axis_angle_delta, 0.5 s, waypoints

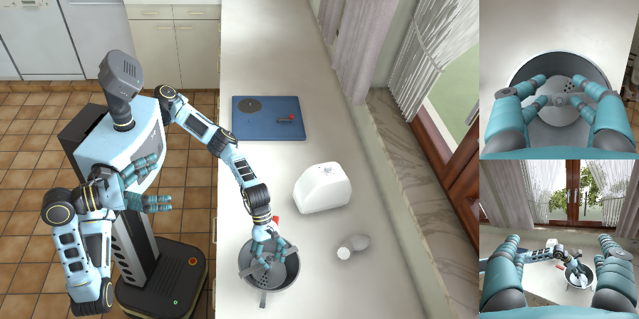R 312 -257 1464, 77 63 -7, 63 -77 -7, 112, tips 19 -66 131, 19 66 131, -19 66 131, -19 -66 131. L 600 -171 1074, 38 -47 -79, -77 -64 1, 37, tips 19 27 131, 19 -27 131, -19 -26 131, -19 26 131. Base. Camera 646 -721 2124, -19 66 -73, 96 29 1

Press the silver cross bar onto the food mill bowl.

right position: 0.0 0.0 0.0; rotation: -0.73 -0.64 -0.25 0.1
left position: 3.0 3.4 9.0; rotation: -0.04 0.02 1.00 7.5; gripper: 9.4; thumb: 0.0 2.8 0.0; index: 0.0 -2.9 0.0; middle: 0.0 -2.9 0.0; ring: 0.0 2.9 0.0
base: 0.0 0.0 0.0
